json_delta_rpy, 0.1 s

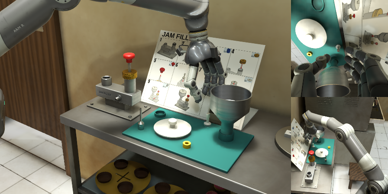R 800 -138 130, 12 -17 -98, 94 32 6, 43, tips 0 -40 176, 30 26 178, 0 26 178, -30 26 178. Base. Camera 261 -991 562, 32 85 -41, 93 -36 -1

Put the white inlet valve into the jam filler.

{"arm": {"position": {"x": 0.4, "y": -1.1, "z": -3.0}, "rotation": {"roll": -0.1, "pitch": -0.1, "yaw": 0.2}, "grip": 0.19, "thumb": {"thumb_x": 0.0, "thumb_y": 3.8, "thumb_z": 0.0}}}
